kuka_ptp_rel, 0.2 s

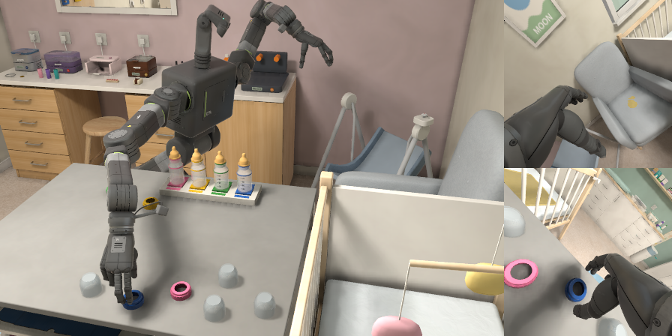R joints 82 74 -67 37 70 -55 21, 456 -816 54, 0 0 -100, 56 -83 0, 74, tips 15 2 124, 24 91 126, 7 91 125, -10 40 66, -21 39 59. L joints 19 129 27 126 102 -67 63, 400 287 347, 17 4 -98, -96 -20 -17, 96, tips 15 12 123, 21 -106 124, 4 -106 125, -13 -107 122, -28 -104 102. Torso joints 186. Base. Camera 1199 -1352 848, -50 73 -47, 83 56 -2

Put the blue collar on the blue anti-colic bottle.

R: PTP_REL {A1 -1.33, A2 -0.19, A3 0.06, A4 -0.33, A5 0.68, A6 1.08, A7 0.11}
R: GRIP(64.0)
R: SET_thumb({thumb_x -0.1, thumb_y 6.6, thumb_z 0.1})
R: SET_index({index_x 0.5, index_y -4.0, index_z 0.5})
R: SET_middle({middle_x 0.0, middle_y -5.2, middle_z 0.0})
